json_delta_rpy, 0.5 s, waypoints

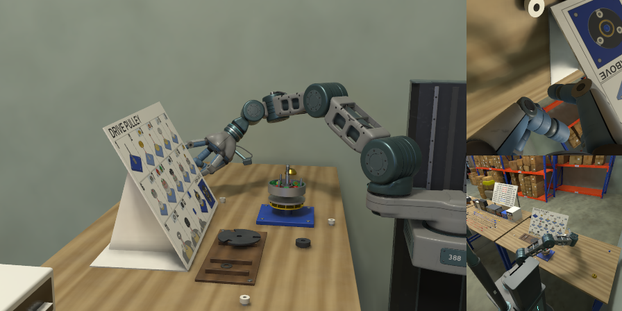R -92 -720 75, 43 -59 -68, 40 -55 73, 53, tips 0 29 121, 20 0 158, 0 100 154, -20 0 158. Base. Camera 1457 -275 473, -96 -20 -21, -21 98 1

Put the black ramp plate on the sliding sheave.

{"arm": {"position": {"x": 40.9, "y": 6.9, "z": -0.5}, "rotation": {"roll": 0.0, "pitch": 0.1, "yaw": 0.0}, "thumb": {"thumb_x": 0.0, "thumb_y": 0.1, "thumb_z": -0.1}, "index": {"index_x": 0.1, "index_y": 0.0, "index_z": 0.0}, "middle": {"middle_x": 0.0, "middle_y": 0.1, "middle_z": 0.2}, "ring": {"ring_x": 0.8, "ring_y": 0.0, "ring_z": 0.6}}, "base": {"forward": -0.1, "left": 0.0, "turn_left": 0.0}}
